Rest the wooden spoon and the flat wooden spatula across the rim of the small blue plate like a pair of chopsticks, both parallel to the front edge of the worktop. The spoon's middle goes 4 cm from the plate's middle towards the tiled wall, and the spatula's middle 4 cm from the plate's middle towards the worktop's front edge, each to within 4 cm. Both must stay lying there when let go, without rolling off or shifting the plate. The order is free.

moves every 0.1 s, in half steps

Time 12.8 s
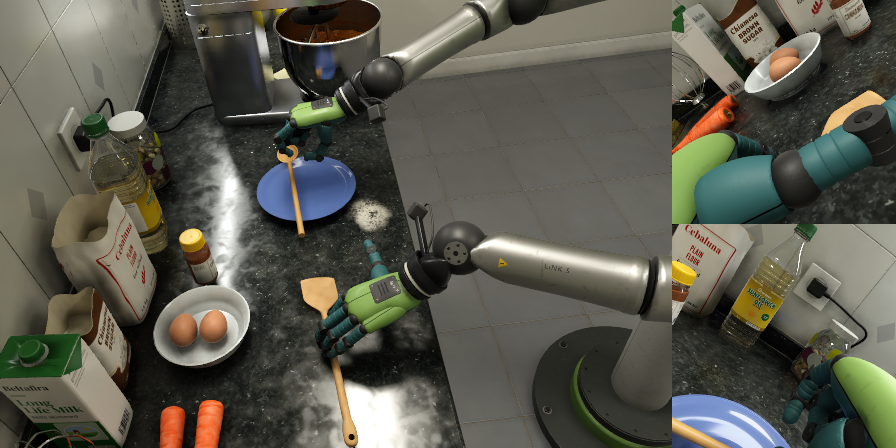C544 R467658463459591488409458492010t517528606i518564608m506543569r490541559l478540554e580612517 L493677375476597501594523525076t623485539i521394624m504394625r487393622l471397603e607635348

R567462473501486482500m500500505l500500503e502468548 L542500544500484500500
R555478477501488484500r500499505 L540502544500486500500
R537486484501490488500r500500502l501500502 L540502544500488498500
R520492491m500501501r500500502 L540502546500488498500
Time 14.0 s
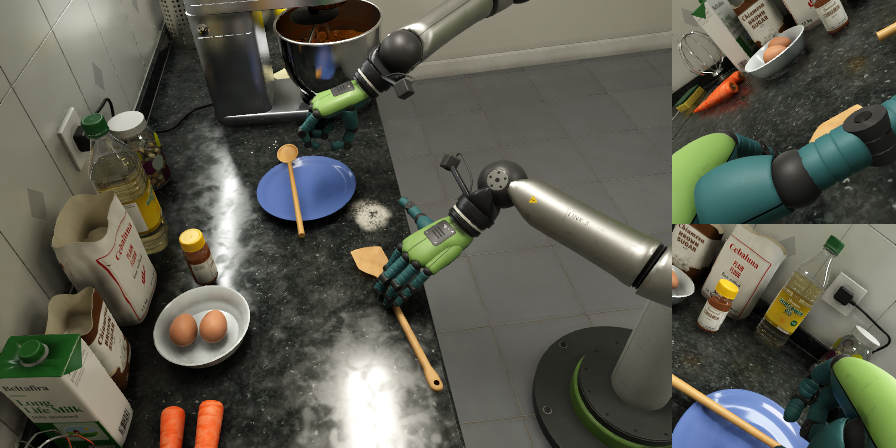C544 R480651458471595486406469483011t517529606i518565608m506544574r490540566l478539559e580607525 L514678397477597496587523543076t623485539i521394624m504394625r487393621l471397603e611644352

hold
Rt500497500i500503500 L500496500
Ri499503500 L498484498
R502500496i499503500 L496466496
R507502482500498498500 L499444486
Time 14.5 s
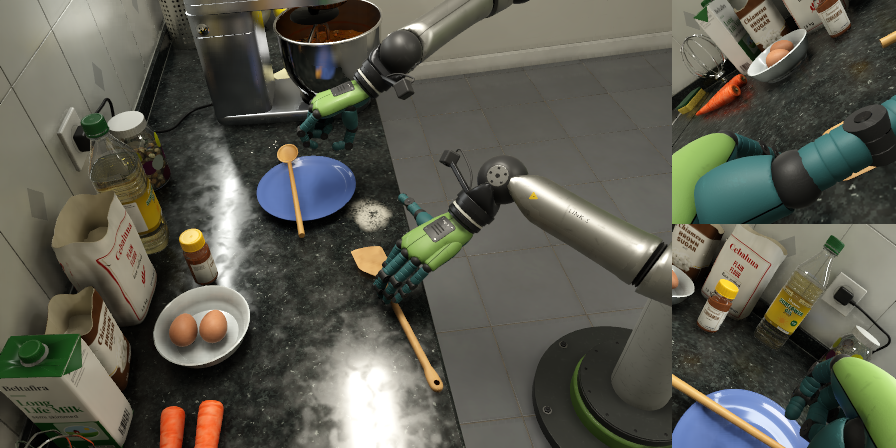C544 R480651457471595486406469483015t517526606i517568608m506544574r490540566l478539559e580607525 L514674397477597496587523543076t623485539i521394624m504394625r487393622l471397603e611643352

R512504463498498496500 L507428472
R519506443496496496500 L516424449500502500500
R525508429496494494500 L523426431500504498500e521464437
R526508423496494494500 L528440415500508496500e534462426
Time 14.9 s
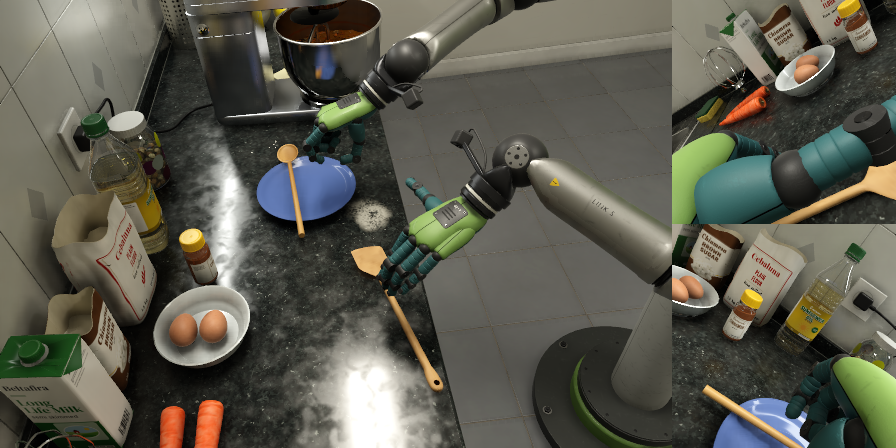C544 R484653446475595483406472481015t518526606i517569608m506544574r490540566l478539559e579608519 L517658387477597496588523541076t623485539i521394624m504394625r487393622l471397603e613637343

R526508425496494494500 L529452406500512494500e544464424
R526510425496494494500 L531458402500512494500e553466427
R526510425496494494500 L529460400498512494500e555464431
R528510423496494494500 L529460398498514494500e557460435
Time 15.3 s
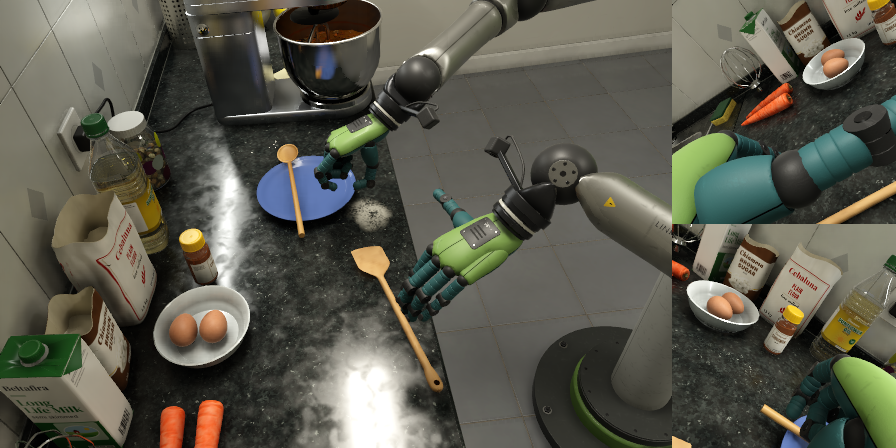C544 R489655429480596479406475477015t518526606i517569608m506544574r490540566l478539559e578610509 L523648366480598497592520533076t623485539i521394624m504394625r487393622l471397603e623629327

R528510421496494494500 L529460398500514494500
R526510423496494494500e501502446 L531460398500514496500
R526508425496494496500e501500446 L529462400498512496500
R526508423496494496500e505502442 L529462402498512494500
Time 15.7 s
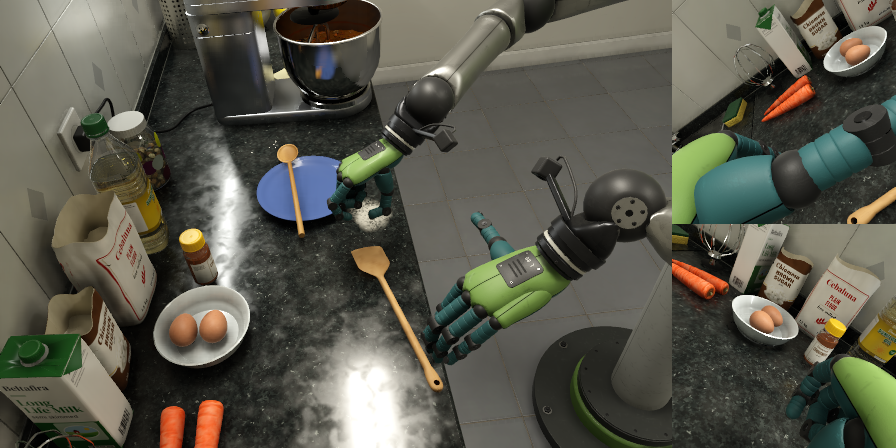C544 R495657412485595475406478474015t518526606i517569608m506544574r490540566l478539559e578610498 L530640344483599497596517523076t623485539i521394624m504394625r487393622l471397603e636620315

R526512423496494494500e507506440 L526466417500512494500
R526516423496494494500 L519474433500508496500
R524518427496496496500 L512484457500504498500
R523530431496496496500 L505492480
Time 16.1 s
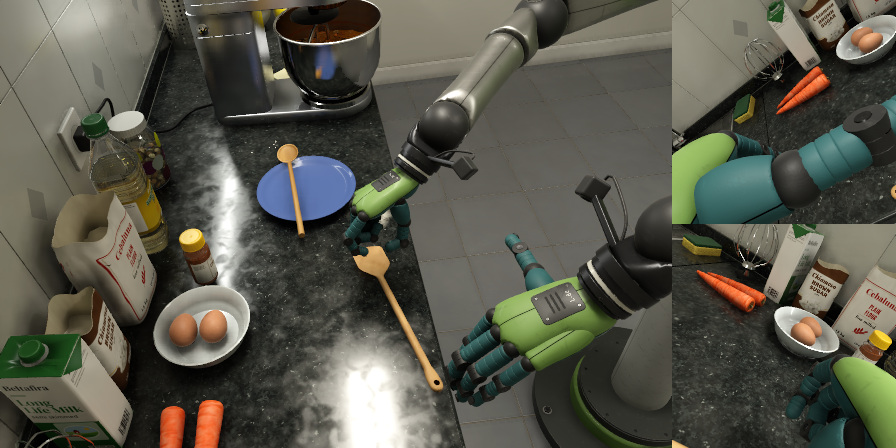C544 R500660395489595471406481471015t517526606i517569608m506544574r490540566l478539559e580612484 L534634330486599498598514516076t623485539i521394624m504394625r487393622l471397603e643614310

R523538437
R518538453500498498500 L500500500
R511530469
R503516488 L500500500
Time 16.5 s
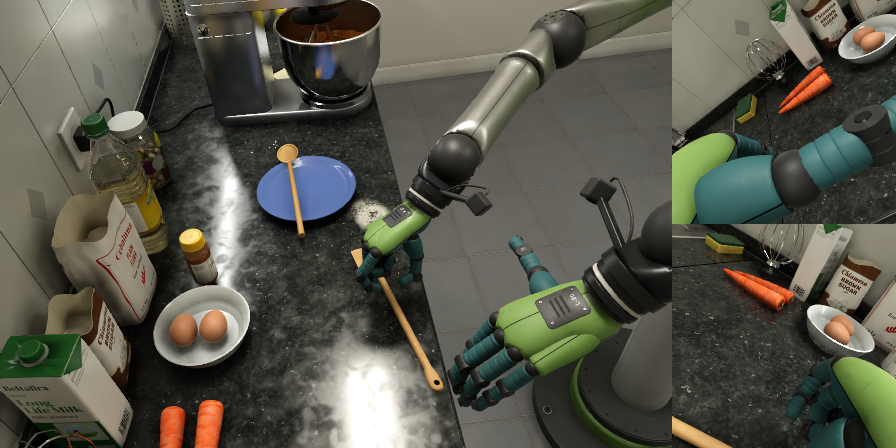C544 R504668385492595470406482469015t518526606i517569608m506544574r490540566l478539559e585615472 L534634329486599498598514516076t623485539i521394624m504394625r487393622l471397603e643614310

R502504496 L500500500500502500500
hold
hold
R500520506502502494500
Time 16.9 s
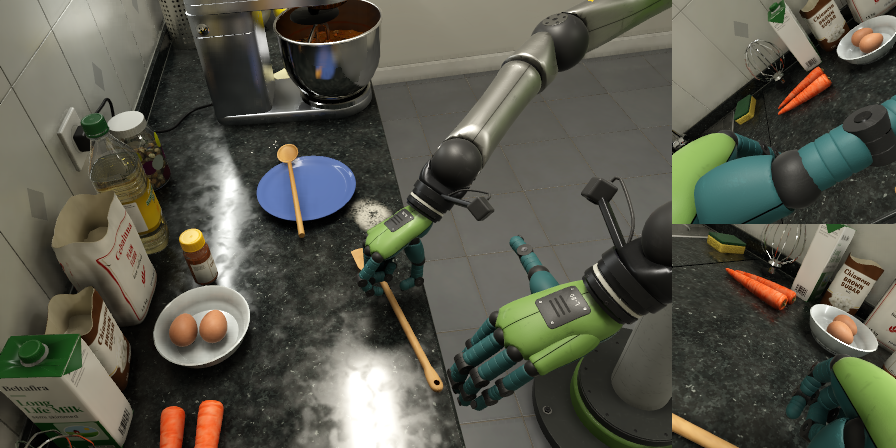C544 R504668384492595470407482469015t518526606i517569608m506544574r490540566l478539559e585616471 L534633329486599498598514516076t623485539i521394624m504394625r487393622l471397603e643614310

R503540512502504490500
R502546510502502492500
R500542504
R500532500
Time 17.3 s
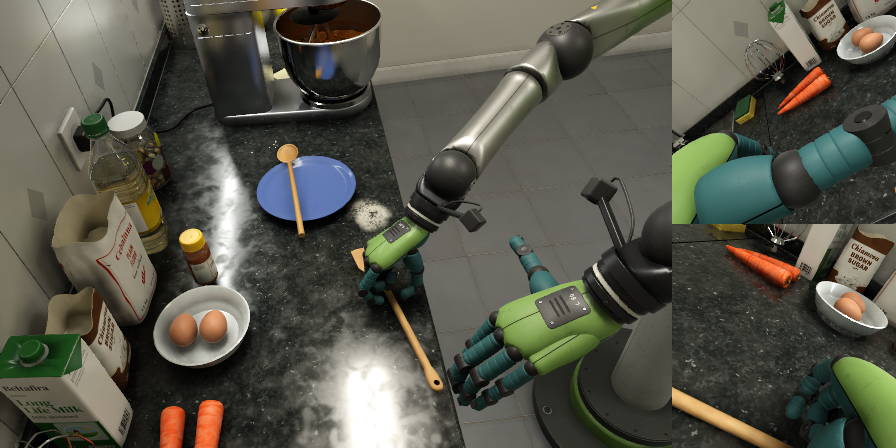C544 R505677386496596471405487470015t518526606i517569608m506544574r490540566l478539559e587619468 L534634329486599498598514516076t623485539i521394624m504394625r487393622l471397603e643614310

R500524500
R500512500
hold
Rt499499501
R500506500
Rt500502501i500497500
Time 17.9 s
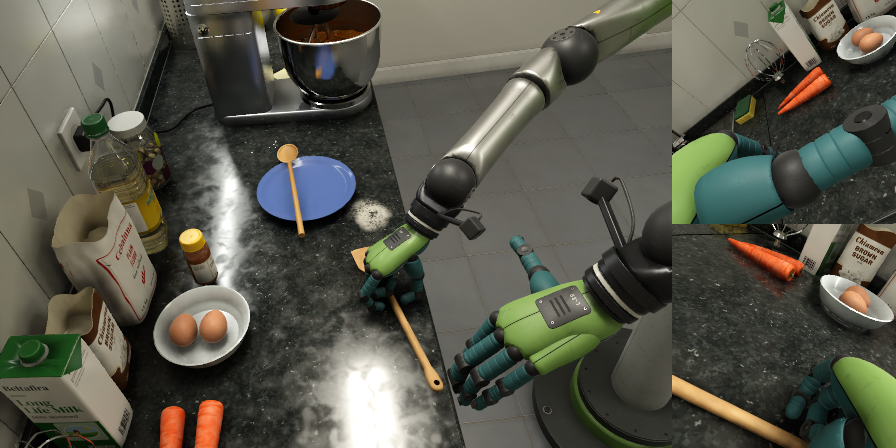C544 R505680386496596471405487470015t517526605i517569608m506544574r490540566l478539559e588620467 L534633329486599498598514516076t623485539i521394624m504394625r487393622l471397603e643614310

Rt501504501i501495500
Ri501495500
R498506500t500503501i500495500
R498506500500502500500i501495500
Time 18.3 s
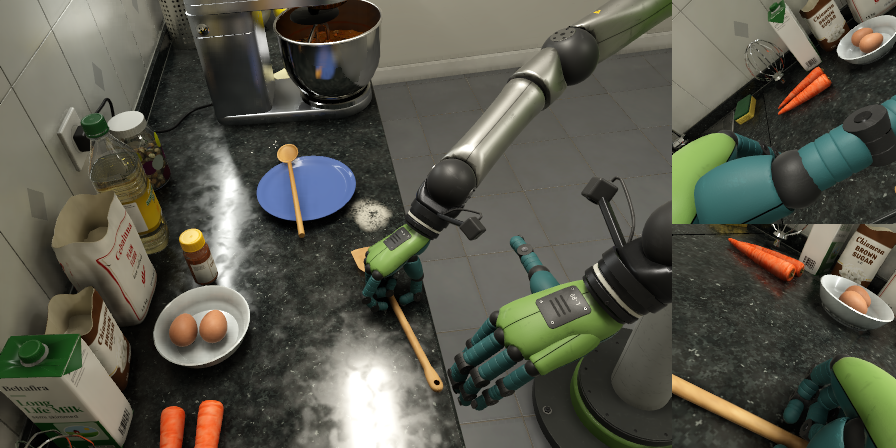C544 R505680386496596472405488470009t518530606i518563608m506544574r490540566l478539559e589620467 L534633329486599498598514516076t623485539i521394624m504394625r487393622l471397603e643614310

Rt500502501i501495500
Rt500502501i501495500
Rt500503501i500495500
Rt499503501i500495500
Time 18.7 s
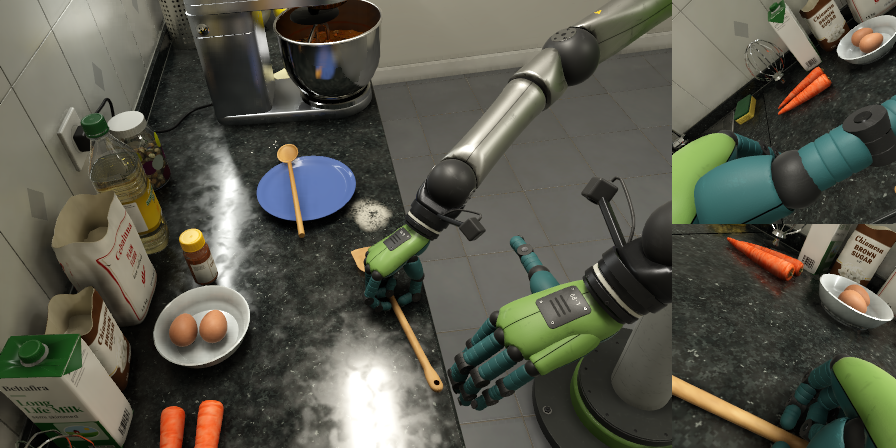C544 R505680386496596472405488471003t518532606i519557608m506544574r490540566l478539559e589620466 L534633329486599498598514516076t623485539i521394624m504394625r487393622l471397603e643614310

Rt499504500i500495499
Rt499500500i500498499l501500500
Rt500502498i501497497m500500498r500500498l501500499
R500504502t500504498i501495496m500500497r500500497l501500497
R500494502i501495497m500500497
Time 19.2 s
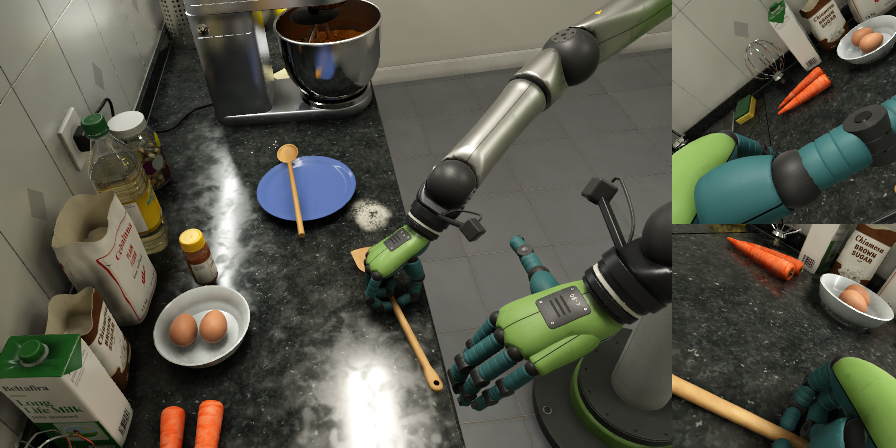C544 R505680386496596472405488471000t518534605i519555608m506544573r490540565l479539558e589620466 L534634329486599498598514516076t623485539i521394624m504394625r487393622l471397603e643614310

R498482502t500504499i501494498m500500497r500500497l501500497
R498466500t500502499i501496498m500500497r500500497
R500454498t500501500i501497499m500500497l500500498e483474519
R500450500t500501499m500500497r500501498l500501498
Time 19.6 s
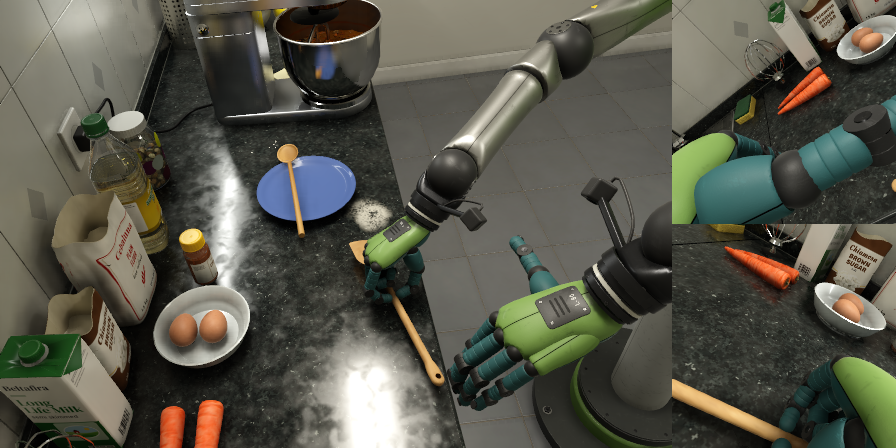C544 R505674386496596471405487471000t518534606i519555608m506544569r490540561l479539555e586617470 L534634329486599498598514516076t623485539i521394624m504394625r487393622l471397603e643614310

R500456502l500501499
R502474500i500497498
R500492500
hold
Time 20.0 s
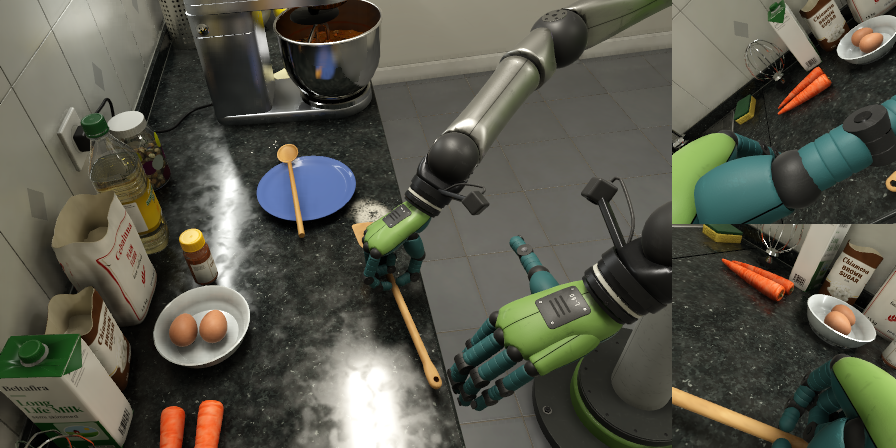C544 R505668386496596472405487471001t518534606i519555608m506544567r490540560l479540554e584614472 L534634329486599498598514516076t623485539i521394624m504394625r487393622l471397603e643614310

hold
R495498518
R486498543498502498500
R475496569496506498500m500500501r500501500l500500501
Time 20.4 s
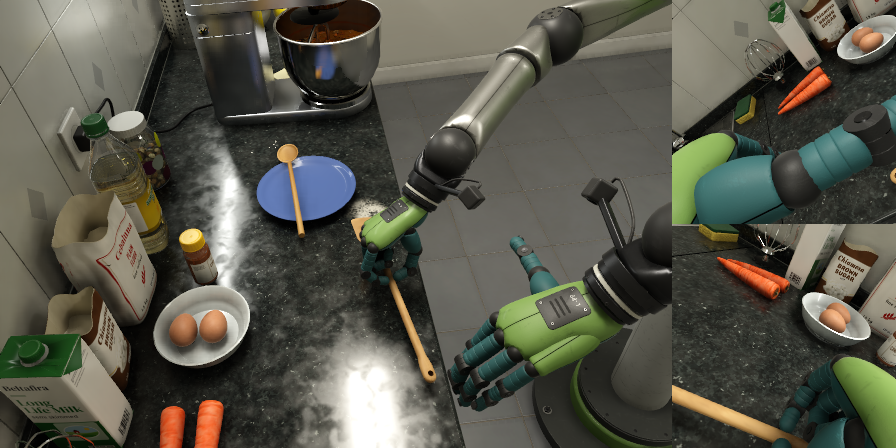C544 R504667390496596471405488472001t518534606i519555608m506544567r490540560l479540554e583615476 L534634329486599498598514516076t623485539i521394624m504394625r487393622l471397603e643614310

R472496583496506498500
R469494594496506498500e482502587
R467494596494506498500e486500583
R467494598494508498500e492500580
